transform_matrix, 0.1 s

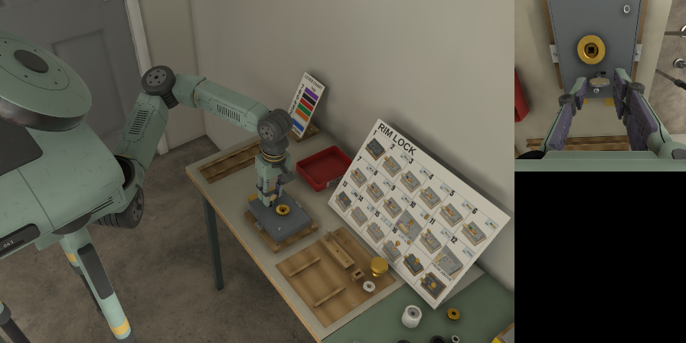R 612 -136 91, -4 0 -100, -99 12 4, 37. Base. Camera 21 -814 1106, 43 55 -72, 77 -63 -1
matrix: -0.117 -0.992 -0.040 0.612 -0.993 0.117 -0.001 -0.136 0.005 0.039 -0.999 0.091; gripper: 0.037
base: 0.000 0.000 0.000

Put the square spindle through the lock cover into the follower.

gripper: 0.038
